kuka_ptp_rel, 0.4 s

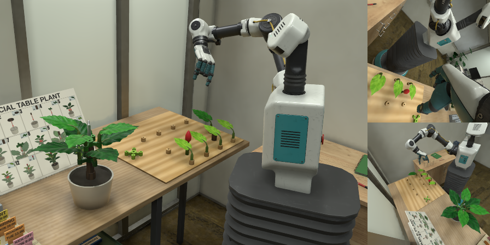R joints -19 132 80 -12 99 25, 406 -339 324, 17 25 -95, -75 66 3, 56, tips 15 -2 125, 15 95 126, 6 43 74, -10 40 66, -22 39 60. Torso joints 273. Base. Camera -2 1206 823, 27 -88 -40, -95 -32 6

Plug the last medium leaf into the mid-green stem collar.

PTP_REL {A1 -2.22, A2 -10.01, A3 -4.29, A4 -5.58, A5 -7.64, A6 14.37}
